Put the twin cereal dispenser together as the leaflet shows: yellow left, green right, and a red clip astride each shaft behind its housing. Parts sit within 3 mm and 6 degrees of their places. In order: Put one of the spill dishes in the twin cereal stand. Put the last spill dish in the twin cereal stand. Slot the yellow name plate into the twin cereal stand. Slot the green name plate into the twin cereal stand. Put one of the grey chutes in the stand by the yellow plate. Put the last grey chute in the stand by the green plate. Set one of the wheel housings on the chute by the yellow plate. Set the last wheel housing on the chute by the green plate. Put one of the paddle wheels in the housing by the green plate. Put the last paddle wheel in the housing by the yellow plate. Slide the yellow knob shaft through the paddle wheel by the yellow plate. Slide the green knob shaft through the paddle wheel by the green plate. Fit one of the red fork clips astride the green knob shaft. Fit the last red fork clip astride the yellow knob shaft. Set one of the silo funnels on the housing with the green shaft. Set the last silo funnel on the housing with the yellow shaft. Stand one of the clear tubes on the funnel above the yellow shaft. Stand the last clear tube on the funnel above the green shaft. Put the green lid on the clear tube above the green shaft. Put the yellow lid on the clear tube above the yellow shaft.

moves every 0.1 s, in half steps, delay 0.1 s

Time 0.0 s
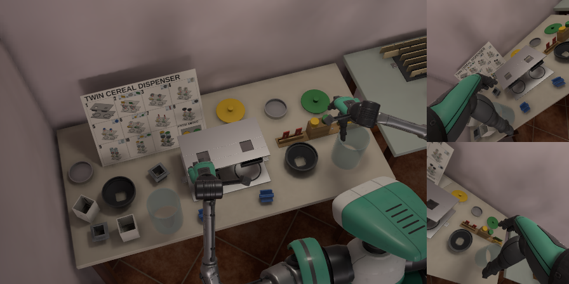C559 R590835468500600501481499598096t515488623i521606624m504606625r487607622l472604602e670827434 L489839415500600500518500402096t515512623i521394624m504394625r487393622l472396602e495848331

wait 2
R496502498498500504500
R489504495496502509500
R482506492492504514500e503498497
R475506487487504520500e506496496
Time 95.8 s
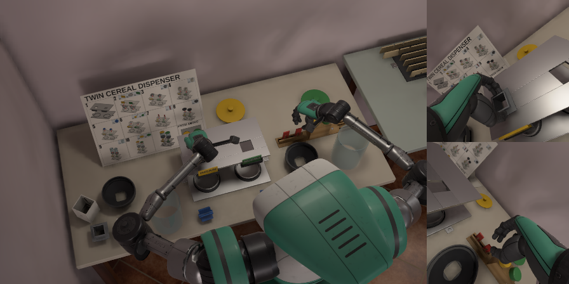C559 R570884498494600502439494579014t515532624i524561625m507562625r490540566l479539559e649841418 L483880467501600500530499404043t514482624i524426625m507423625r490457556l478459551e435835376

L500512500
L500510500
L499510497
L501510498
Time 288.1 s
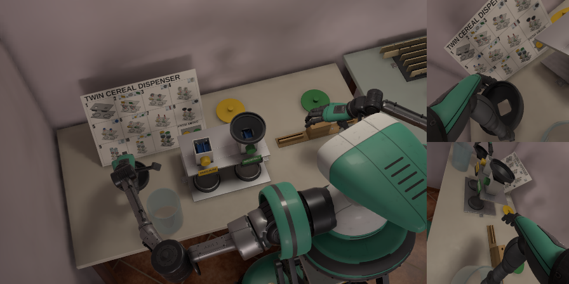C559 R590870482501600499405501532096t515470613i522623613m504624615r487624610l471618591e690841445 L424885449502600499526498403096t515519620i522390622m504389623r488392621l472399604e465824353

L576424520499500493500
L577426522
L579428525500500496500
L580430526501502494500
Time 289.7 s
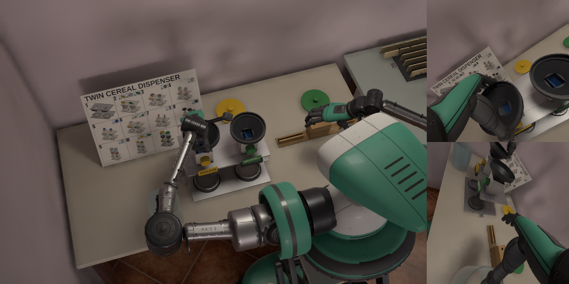C559 R590870482501600499405501532096t515470613i522623613m504624615r487624610l471618591e690841445 L483852468515599497524493403096t515519620i522390622m504389623r488392621l472399604e461802363

hold
hold
L500500500501498498500
L498502499502494494500r501508502
L499504497501492492500
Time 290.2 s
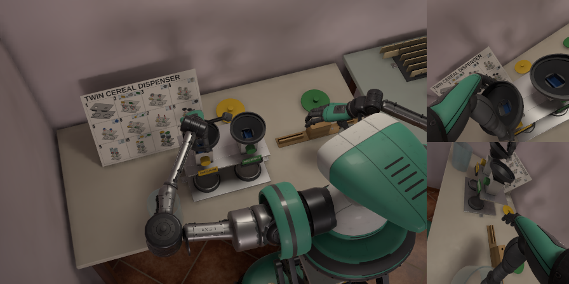C559 R590870482500600499405501532096t515470613i522623613m504624615r487624610l471618591e690841445 L483851468515599497524493403096t515519620i521390622m504389623r488392621l472399604e461802363

L497502497501492494500
L496502498502492494500
L498502499502492494500
L499504497502494494500
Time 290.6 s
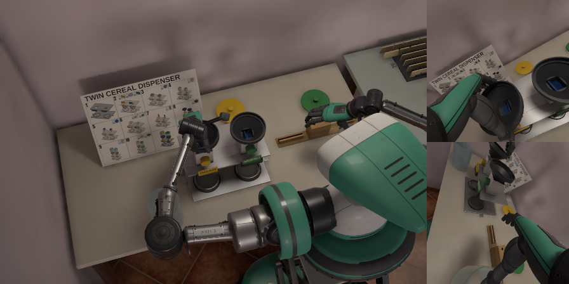C559 R590870482501600499405501532096t515470613i522623613m504624615r487624610l471618591e690841445 L483852468520598499530493405096t515519620i521390622m504389623r488392621l472399604e461805361

L499506497502496496500
L498508499
L497508501
L497506503
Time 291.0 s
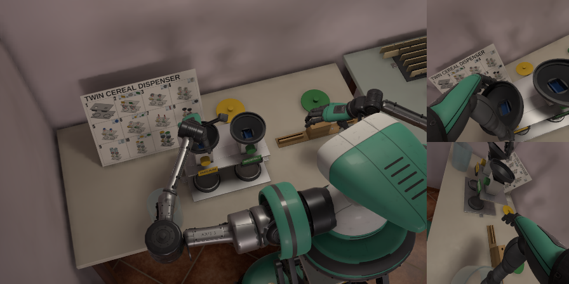C559 R590870482501600499405501532096t515470613i522623613m504624615r487624610l471618591e690841445 L483854467523597501532494406096t515519620i521390622m504389623r488392621l472399604e461807360

L497504503501498503500
L501504498503498508500t498486503i497512504m502507501
L506506496506500511500
L509506495508500512500
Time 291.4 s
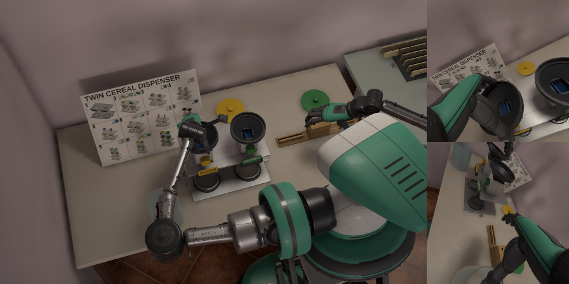C559 R590870482501600499405501532096t515470613i522623613m504624615r487624610l471618591e690841445 L482855468521598502533495406096t515519620i521389622m504389623r488392621l472399604e461808360

L500498500500500500500
hold
hold
L500500500
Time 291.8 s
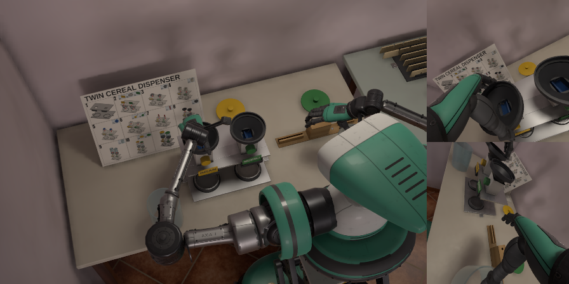C559 R590870482500600499405501532096t515470613i522623613m504624615r487624610l471618591e690841445 L482855468518598504533497406096t516519620i521390622m504389623r488392621l472399604e461808360

hold
hold
L500498500t496486503
L500492500
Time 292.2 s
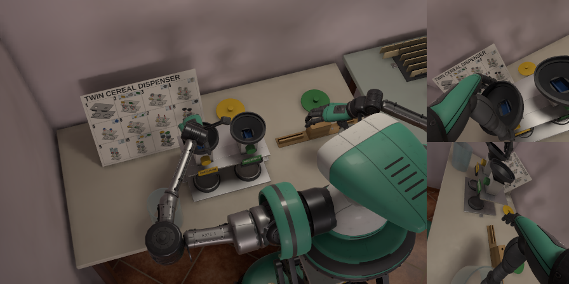C559 R590870482500600499405501532096t515470613i522623613m504624615r487624610l471618591e690841445 L482855468519598504533497406096t516519620i521390622m504389623r488392621l472399604e461809360

L500484500
L500480500
L500480500
L500492500
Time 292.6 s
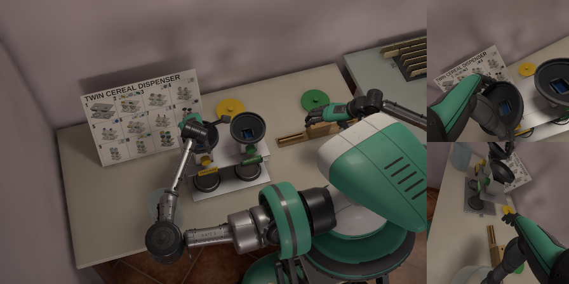C559 R590870482501600499405501532096t515470613i522623613m504624615r487624610l471618591e690841445 L482853468519598504533497406096t515519620i521390622m504389623r488392621l472399604e461808360

L500502500
hold
hold
hold
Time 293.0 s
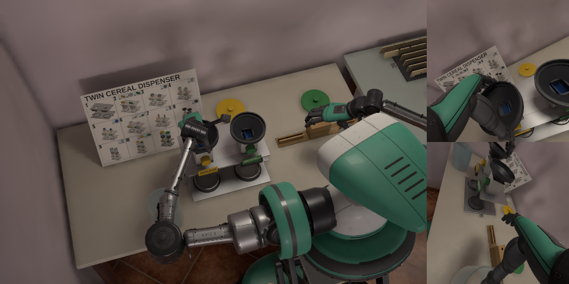C559 R590870482501600499405501532096t515470613i522623613m504624615r487624610l471618591e690841445 L482852468519598504533497406096t515519620i521390622m504389623r488392621l472399604e461808360

L501500498499500497500
L501502498498502495500
L500504500499504493500
L500506500499504493500
L501508498499502493500
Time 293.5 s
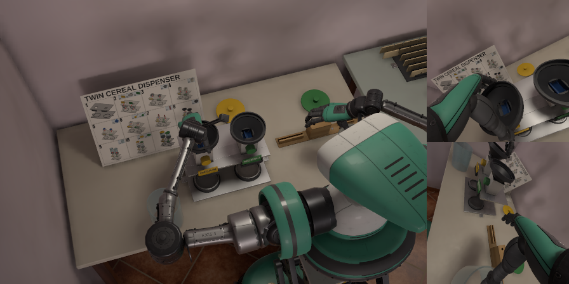C559 R590870482501600499405501532096t515470613i522623613m504624615r487624610l471618591e690841445 L483853468522598503532496405096t515519620i521390622m504389623r488392621l472399604e461808360

L499508497
L498508499
L495506502
L497506503502500505500
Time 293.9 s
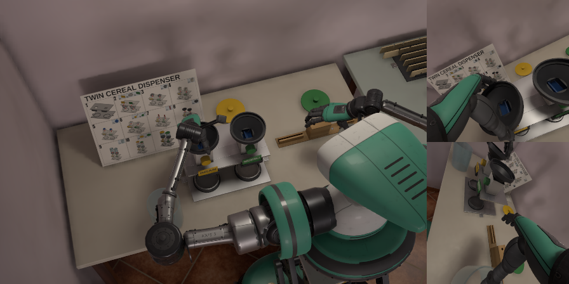C559 R590870482501600499405501532096t515470613i522623613m504624615r487624610l471618591e690841445 L482855467525597502531494405096t515519620i521390622m504389623r488392621l472399604e461809359

L503506499504500511500
L509506495508500512500
L509504495508498512500
L509504495506498511500
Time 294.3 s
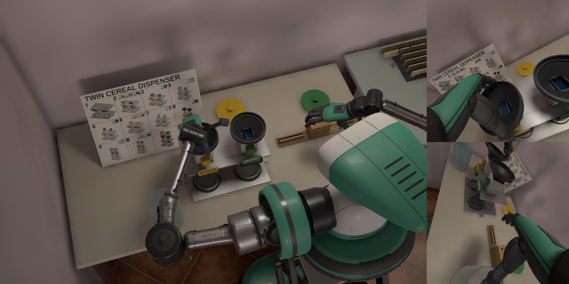C559 R590870482501600499405501532096t515470613i522623613m504624615r487624610l471618591e690841445 L483856467519598505531499405096t515519620i521390622m504389623r488392621l472399604e462811358

L508508497503498508500
Li497511504
L500498500
hold
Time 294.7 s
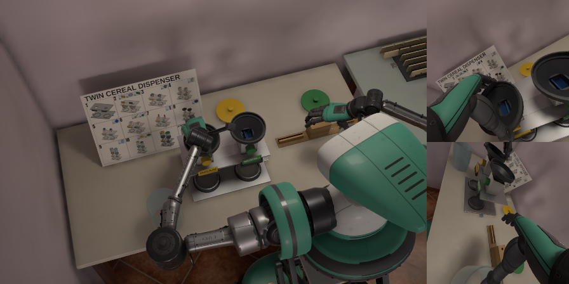C559 R590870482500600499405501532096t515470613i522623613m504624615r487624610l471618591e690841445 L484857467513599509533504406096t515519620i521389622m504389623r488392621l472399604e462813357

hold
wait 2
L500500500
Lt497487503i497510503m502507501
L499500502t497494502i499504502m501503501r501503501
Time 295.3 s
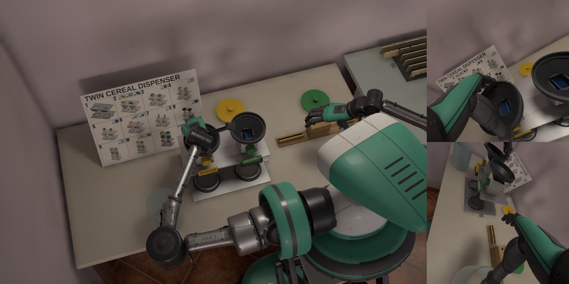C559 R590870482501600499405501532096t515470613i522623613m504624615r487624610l471618591e690841445 L484857467513599508532503405096t515519620i521389622m504388623r488392621l472399604e462813358

Lt500501500i501500500m500499500r500499500
Lt500501499i500499499m500499499r500499499l500499499
L499500502t500501499i500498499m500499499r500499499l500498499
Lt500501498i499498498m500498498r500498499l500497498
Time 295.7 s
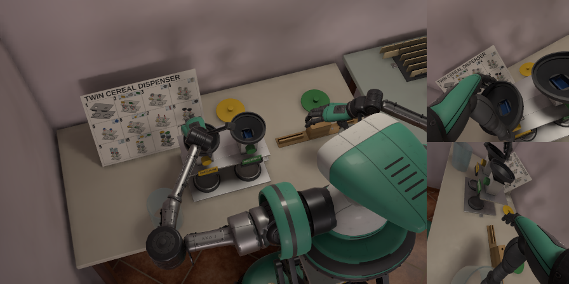C559 R590870482501600499405501532096t515470613i522623613m504624615r487624610l471618591e690841445 L483857467513599508532503405096t515521619i521388622m504387623r488390620l472399604e462812358

L500498500t500503498i500496498m500496498r500496498l500495497
L500490500t500508494i500491493m500492494r500489493l500488492
L500476500t498509494i500490492m500491493r500491493l500489492
L500468500t500505496i500493494r500492494l499491492
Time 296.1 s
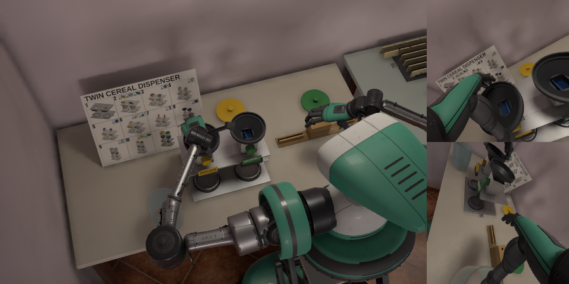C559 R590870482501600499405501532096t515470613i522623613m504624615r487624610l471618591e690841445 L483856467513599508532503405096t515525616i521383618m504382620r487385617l472392599e462812358

L501466498i500497498r500495496l499494494
L495462491500504500500m500500499l499495496
L486456481499508502500t500499500i500502501m500501500r500499500l500498498
L470466459497514503500
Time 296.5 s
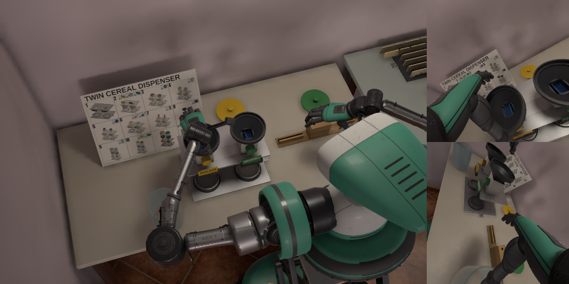C559 R590870482500600499405501532096t515470613i522623613m504624615r487624610l471618591e690841445 L483849467513599508531504405096t515530612i521376613m504376614r487377611l471381590e462813358

L452484438495520507500t500498501m500501501
L443504425495526507500t500500501r500501500l500500501e535592454
L439516419497530507500e541580455
L441530420497530507500t500500501
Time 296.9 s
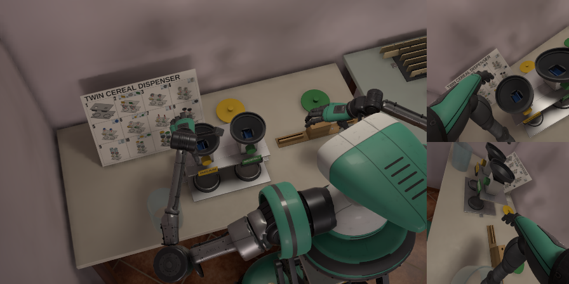C559 R590870482500600499405501532096t515470613i522623613m504624615r487624610l471618591e690841445 L474845455510599505518503402096t515529613i521378614m504377615r487377611l471381590e467829351

L444542424497530507500t500499500
L446552427497532507500
L448560430498530506500
L453564432498528506500
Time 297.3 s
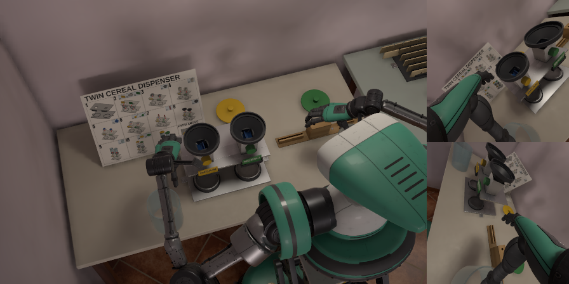C559 R590870482500600499405501532096t515470613i522623613m504624615r487624610l471618591e690842445 L462853439506600502495502400096t515528614i521378614m504378615r487377611l471382591e477842342

L458568436499524506500
L466572446498518506500
L474572458498512506500
L485560474498508504500
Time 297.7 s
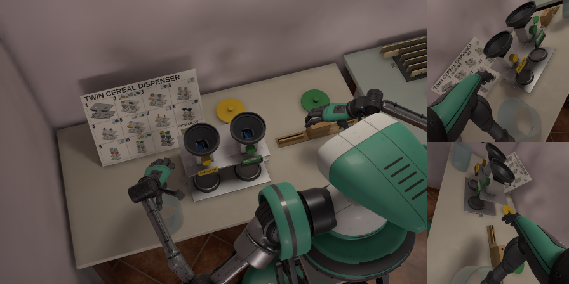C559 R590870482500600499405501532096t515470613i522623613m504624615r487624610l471618591e690842445 L453868425502600501478502402096t515528614i521378614m504378615r487377611l471382591e485849336

L494546489e514504488
L497528497
hold
hold
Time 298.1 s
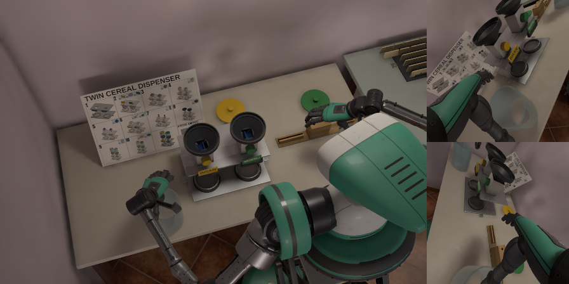C559 R590870482501600499405501532096t515470613i522623613m504624615r487624610l471618591e690841445 L450878422501600500474501403096t515528614i521378614m504378615r487377611l471382591e488850334

hold
hold
Le512526518
Le520548535
Le523554543
